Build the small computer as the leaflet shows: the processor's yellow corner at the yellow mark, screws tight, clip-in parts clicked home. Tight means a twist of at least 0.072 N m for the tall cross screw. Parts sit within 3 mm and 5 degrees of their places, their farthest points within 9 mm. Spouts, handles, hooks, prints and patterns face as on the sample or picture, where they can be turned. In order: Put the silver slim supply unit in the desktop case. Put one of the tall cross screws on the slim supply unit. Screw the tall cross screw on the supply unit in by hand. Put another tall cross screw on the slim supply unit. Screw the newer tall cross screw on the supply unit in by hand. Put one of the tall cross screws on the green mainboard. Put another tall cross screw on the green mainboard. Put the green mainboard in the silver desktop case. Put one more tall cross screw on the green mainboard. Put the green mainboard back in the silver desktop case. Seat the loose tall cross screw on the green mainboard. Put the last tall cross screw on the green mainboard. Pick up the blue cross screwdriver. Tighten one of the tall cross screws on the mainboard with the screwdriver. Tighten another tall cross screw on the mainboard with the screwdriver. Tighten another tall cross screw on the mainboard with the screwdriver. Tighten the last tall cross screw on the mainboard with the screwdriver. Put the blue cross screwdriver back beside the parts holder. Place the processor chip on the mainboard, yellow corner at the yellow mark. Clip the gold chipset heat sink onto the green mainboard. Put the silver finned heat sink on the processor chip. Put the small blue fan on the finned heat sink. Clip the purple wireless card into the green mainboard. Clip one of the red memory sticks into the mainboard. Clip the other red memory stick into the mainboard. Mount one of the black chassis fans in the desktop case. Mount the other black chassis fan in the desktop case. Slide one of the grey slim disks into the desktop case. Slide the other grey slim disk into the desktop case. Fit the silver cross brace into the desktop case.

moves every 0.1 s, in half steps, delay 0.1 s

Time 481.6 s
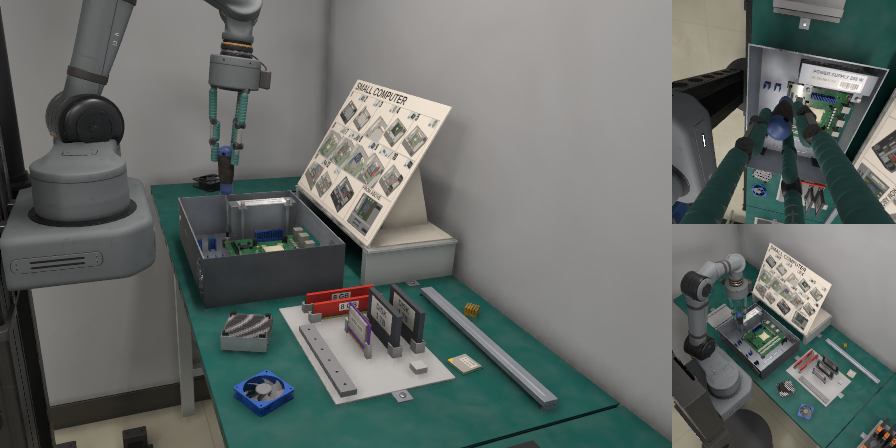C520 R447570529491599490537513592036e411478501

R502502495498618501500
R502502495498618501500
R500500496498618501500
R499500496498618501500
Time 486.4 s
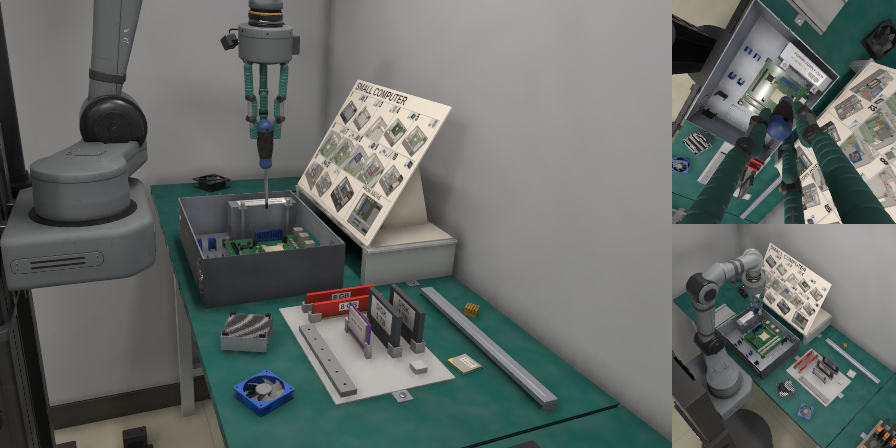C520 R467555524499600509471491595036e414476493

R521516515500422489500
R520516518500422489500
R517514517500422489500
R518514519500422489500
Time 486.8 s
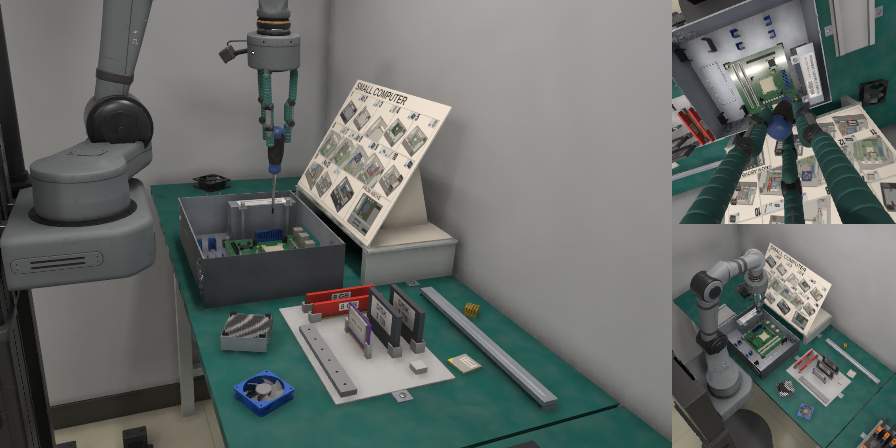C520 R471558527501600508423496563036e419476495

R518514519497422488500
R516514519497422488500
R515512522497422488500
R515512522498422490500e512504513
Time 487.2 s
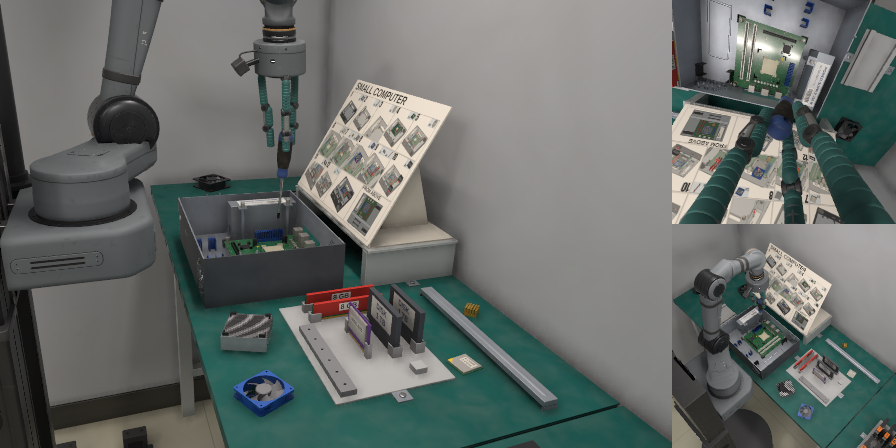C520 R475561532504600508401503510036e422477496

R513512523496422491500
R513512523496422489500
R515512522495422487500
R513514521496424489500
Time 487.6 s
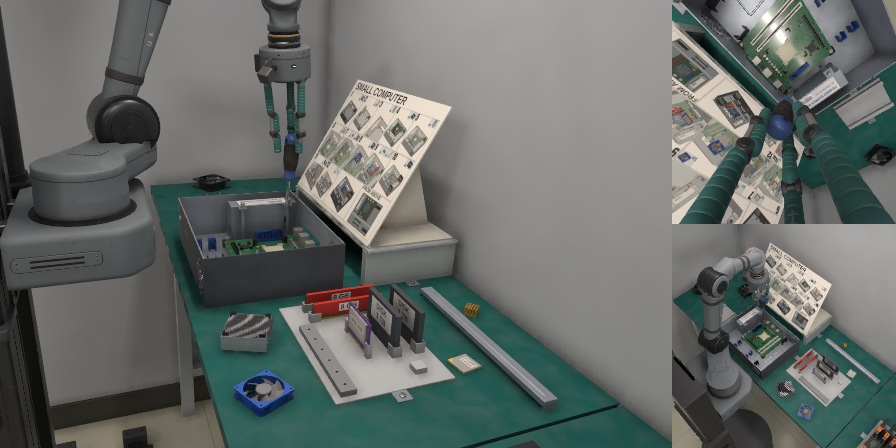C520 R478564537507599508412510454036e426477499

R510512520496430491500
R510510520496436491500
R508506514497450493500
R506504509498468494500
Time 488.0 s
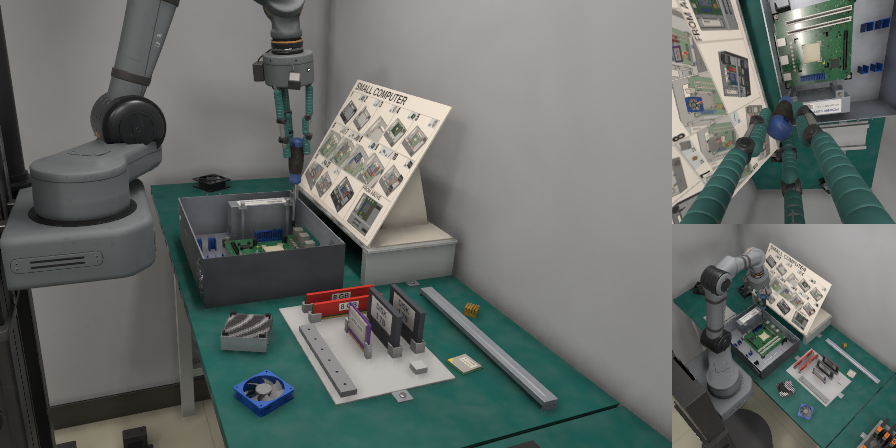C520 R480567541509599509446512417036e428478500

R503502503499484498500
R501500502
hold
hold
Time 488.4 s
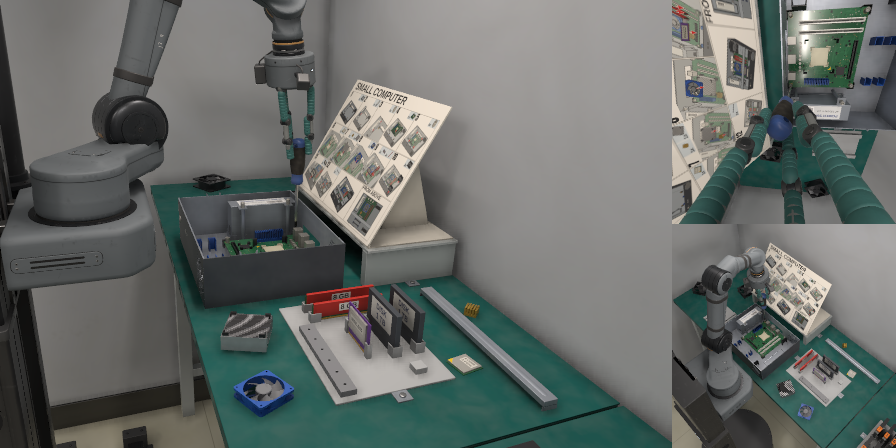C520 R481567542509599509456512411036e430478501

hold
R499502498
R501504497
R499510498
R500512500500508500500
R499508503500546500500
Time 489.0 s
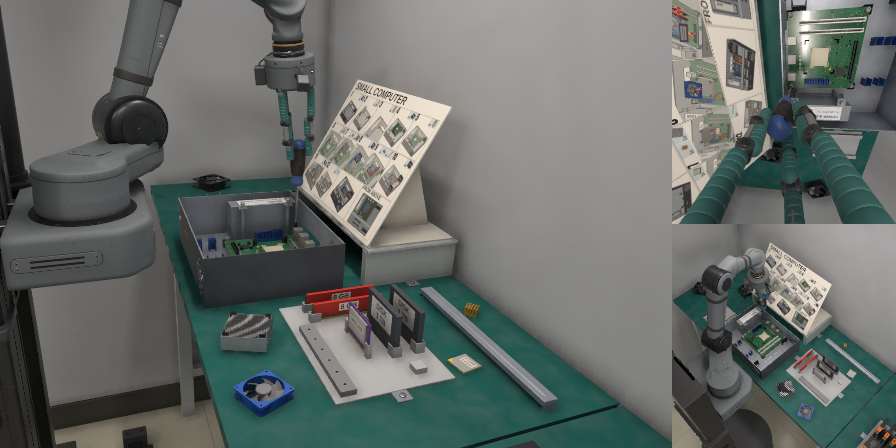C520 R481568541509599509455512411036e430478501

R498504501498588501500
R497504503498610501500
R499504503499616503500e495516530
R501504502501616502500
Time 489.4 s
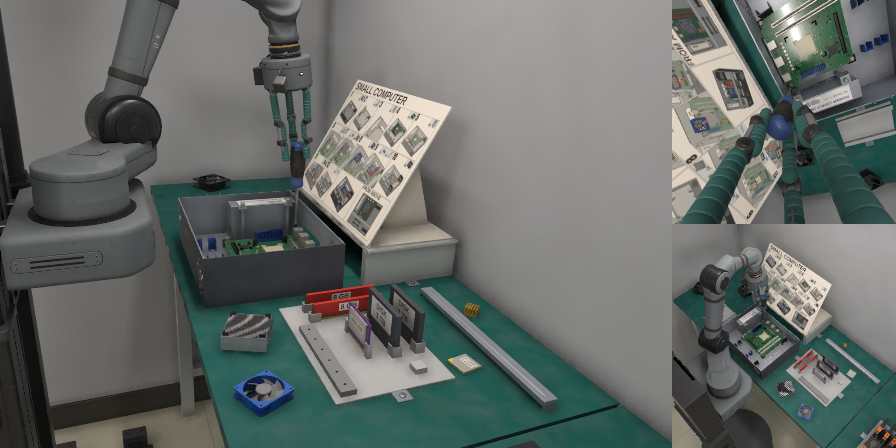C520 R481569542513599503417513446036e428479504

R499506503500616500500
R501506502500616500500
R503506501501616502500
R503504501499614503500
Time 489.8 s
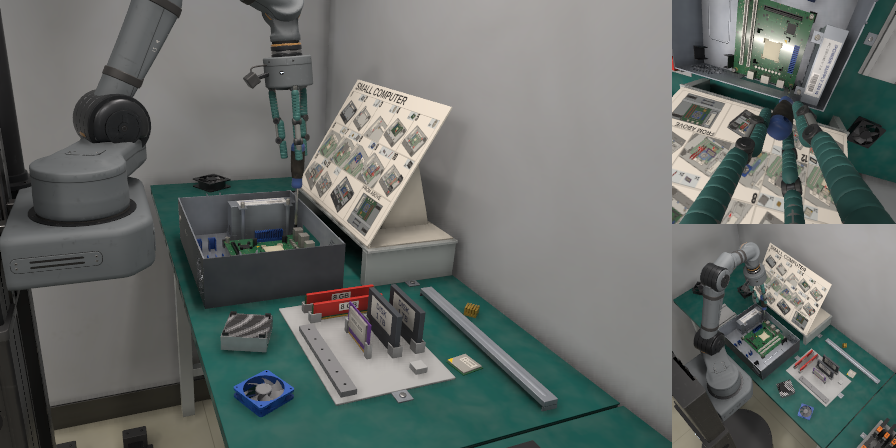C520 R481569543511599493405513527036e430483510

R503504501499614503500
R502504499500616500500
R504504499500616500500e528526515
R504504499499616503500
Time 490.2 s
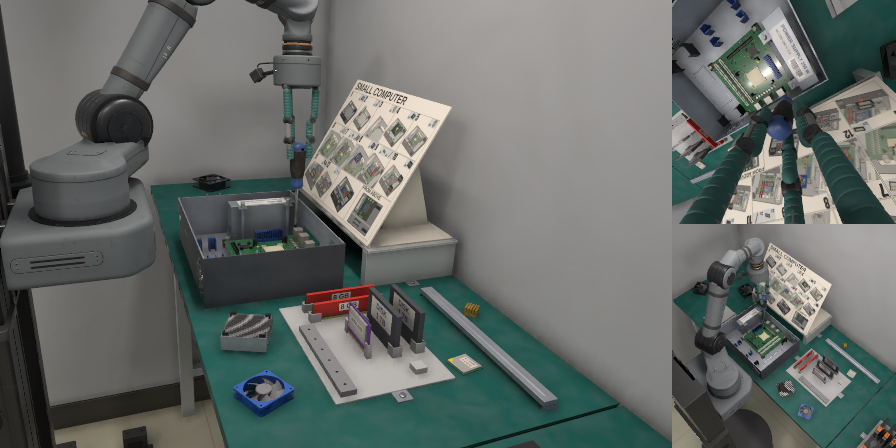C520 R481569543502599488457512589036e436487514

R504504499499616503500
R503504497500616500500
R502504495500616500500
R503504497500616500500
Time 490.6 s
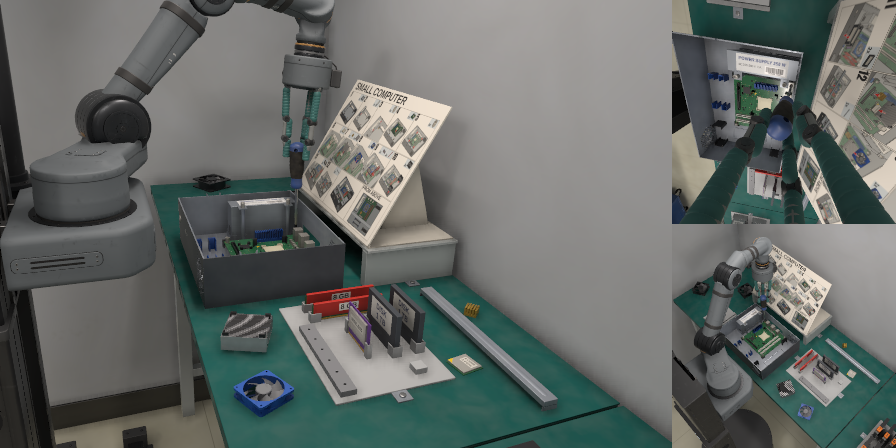C520 R482569543492599491539512592036e442491515

R503504497498614501500
R503504497498614501500e492510486
R502504495498616501500
R500504494498616501500
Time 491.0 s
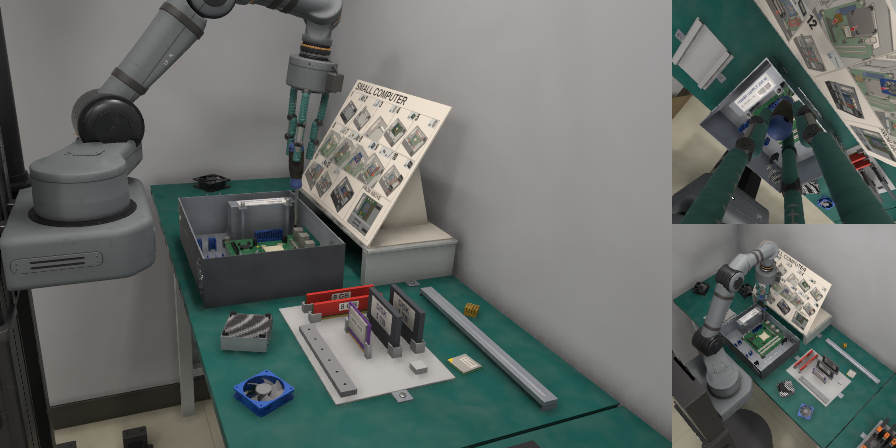C520 R483569543487599501594512532036e442492512

R500504494498616501500
R499504496498614501500
R499504496496606501500
R499504498496568501500
